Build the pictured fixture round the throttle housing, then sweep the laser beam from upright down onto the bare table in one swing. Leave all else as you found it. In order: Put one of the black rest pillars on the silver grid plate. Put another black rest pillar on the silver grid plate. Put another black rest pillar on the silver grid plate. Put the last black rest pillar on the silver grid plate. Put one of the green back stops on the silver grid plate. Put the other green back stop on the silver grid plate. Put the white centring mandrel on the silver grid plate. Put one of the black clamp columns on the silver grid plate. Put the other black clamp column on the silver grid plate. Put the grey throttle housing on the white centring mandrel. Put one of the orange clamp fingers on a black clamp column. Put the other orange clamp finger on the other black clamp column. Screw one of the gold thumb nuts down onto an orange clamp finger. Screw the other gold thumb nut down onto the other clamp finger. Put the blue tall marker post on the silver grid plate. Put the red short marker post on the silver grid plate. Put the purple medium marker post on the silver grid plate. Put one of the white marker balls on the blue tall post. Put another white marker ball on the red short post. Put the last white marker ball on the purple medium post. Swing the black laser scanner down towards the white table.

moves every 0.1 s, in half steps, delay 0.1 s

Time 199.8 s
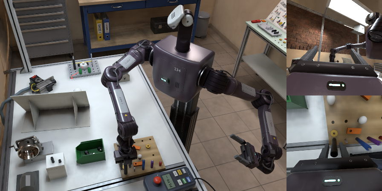C541 R486803455500600500596500530034e466703520 L610739444418443507508500600110e665732518

hold
hold
hold
hold
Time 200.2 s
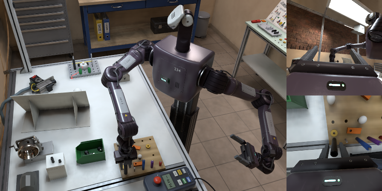C541 R486803455499600500596500530026e466703520 L610739444418443507508500600110e665732518

hold
hold
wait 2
R500480504
R500460504e498472500
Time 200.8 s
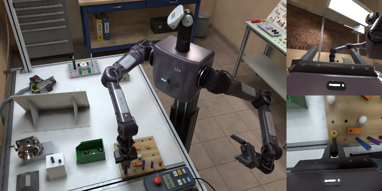C541 R486801455500600500596500530019e466702520 L610739444418443507508500600110e665732518

R500446504
R503440510498498500500
R513440543498492498500
R523442578496486498500e449450549
